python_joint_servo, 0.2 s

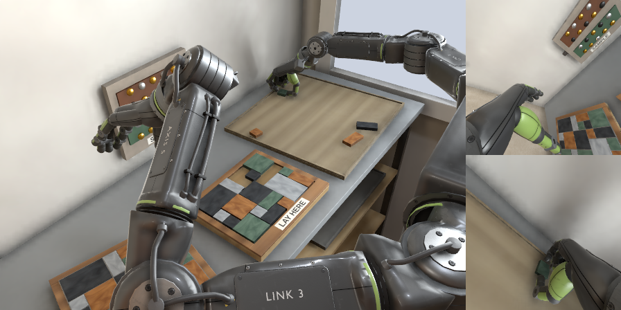R joints 79 52 -87 53 92 -41 -5, 652 -449 8, 5 0 -100, 100 7 5, 18, tips 17 24 107, 17 70 107, 6 43 74, -10 40 66, -21 40 60. L joints 95 49 -64 112 55 -104 44, 513 258 275, 14 30 -94, -99 0 -15, 96, tips 15 12 123, 21 -106 124, 4 -106 125, -13 -107 122, -28 -104 102. Torso joints 367. Base. Camera 45 570 701, 50 -60 -63, -80 -60 -5
right.servo_j([1.379, 0.903, -1.523, 0.917, 1.598, -0.724, -0.091])
right.gripper.move(0.018)
right.move_thumb(0.017, 0.024, 0.107)
right.move_index(0.017, 0.070, 0.107)
right.move_middle(0.006, 0.043, 0.074)
right.move_ring(-0.010, 0.040, 0.066)
right.move_little(-0.021, 0.040, 0.060)
left.servo_j([1.665, 0.857, -1.117, 1.949, 0.964, -1.817, 0.769])
left.gripper.move(0.096)
left.move_thumb(0.015, 0.012, 0.123)
left.move_index(0.021, -0.106, 0.124)
left.move_middle(0.004, -0.106, 0.125)
left.move_ring(-0.013, -0.107, 0.122)
left.move_little(-0.028, -0.104, 0.102)
torso.move(0.367)
base.move(0.000, 0.000, 0.000)

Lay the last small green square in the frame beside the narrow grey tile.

right.servo_j([1.379, 0.908, -1.524, 0.923, 1.596, -0.723, -0.087])
right.gripper.move(0.014)
right.move_thumb(0.017, 0.029, 0.107)
right.move_index(0.017, 0.065, 0.108)
right.move_middle(0.007, 0.044, 0.074)
right.move_ring(-0.010, 0.040, 0.065)
